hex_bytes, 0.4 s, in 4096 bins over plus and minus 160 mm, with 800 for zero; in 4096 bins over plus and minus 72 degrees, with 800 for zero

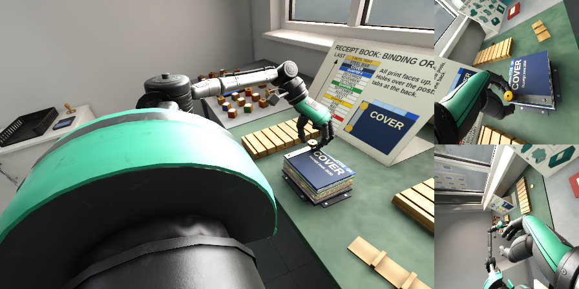R 361 113 -102, -55 -25 80, 56 60 57, 19, tips 15 30 124, 24 64 125, 6 64 125, -10 40 66, -22 39 59. L 219 411 492, -1 100 1, -78 -2 63, 31, tips 15 -24 124, 24 -70 125, 7 -70 125, -10 -41 63, -21 -39 57. Base. Head 73 34. Camera 1250, -11 60 79, 98 18 0

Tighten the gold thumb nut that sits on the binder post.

800800800800800800CD680080080080080080080080080080080080080080080080F81B7F97F48073E4ACA8008008008008008008008008008018018137FE800814800800800800800
